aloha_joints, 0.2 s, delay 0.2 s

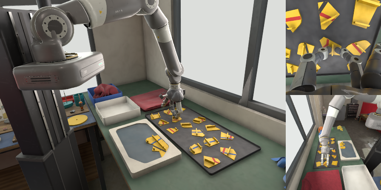R joints -45 73 4 83 -16 28 -71, 450 424 34, 0 0 -100, -47 88 0, 8, tips 0 -18 176, 30 125 157, 0 14 178, -30 124 157. Torso joints 991. Base. Camera 470 -570 560, -20 91 -36, 98 18 -8
[-0.778, 1.270, 0.066, 1.456, -0.276, 0.490, -1.245, 0.05, 0.000, -0.018, 0.176, 0.030, 0.125, 0.157, 0.000, 0.014, 0.178, -0.030, 0.124, 0.157, 0.991, 0.000, 0.000, 0.000]

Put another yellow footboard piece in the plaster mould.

[-0.779, 1.279, 0.066, 1.451, -0.276, 0.483, -1.241, 0.00, 0.000, -0.010, 0.174, 0.030, 0.124, 0.157, 0.000, 0.005, 0.176, -0.030, 0.124, 0.157, 0.991, 0.000, 0.000, 0.000]
